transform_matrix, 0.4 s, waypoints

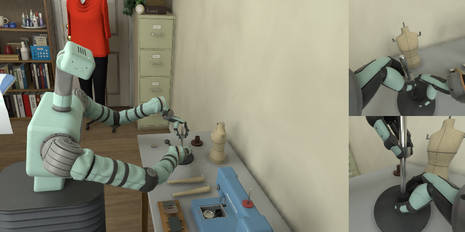R 585 186 28, -11 71 -70, 96 26 11, 46, tips 13 10 104, 18 69 105, 4 69 105. L 584 190 130, 9 -52 -85, -98 -19 1, 19, tips 14 -24 104, 17 -56 105, 3 -56 105. Base. Camera 231 -1056 860, 21 88 -43, 98 -21 6
right matrix: -0.265 0.958 -0.111 0.585 0.658 0.263 0.706 0.186 0.705 0.114 -0.700 0.028; gripper: 0.046; thumb: 0.013 0.010 0.104; index: 0.018 0.069 0.105; middle: 0.004 0.069 0.105
left matrix: 0.167 -0.982 0.088 0.584 -0.836 -0.188 -0.515 0.190 0.523 0.013 -0.852 0.130; gripper: 0.019; thumb: 0.014 -0.024 0.104; index: 0.017 -0.056 0.105; middle: 0.003 -0.056 0.105
base: 0.000 0.000 0.000

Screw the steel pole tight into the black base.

right matrix: -0.264 0.958 -0.109 0.586 0.663 0.263 0.701 0.186 0.700 0.112 -0.705 0.022; gripper: 0.044; thumb: 0.008 0.012 0.104; middle: 0.002 0.067 0.105
left matrix: -0.541 -0.762 -0.357 0.586 -0.643 0.648 -0.409 0.191 0.543 0.008 -0.840 0.130; gripper: 0.005; thumb: 0.014 -0.038 0.100; index: 0.017 -0.048 0.103; middle: 0.004 -0.051 0.104
base: 0.000 0.000 0.001
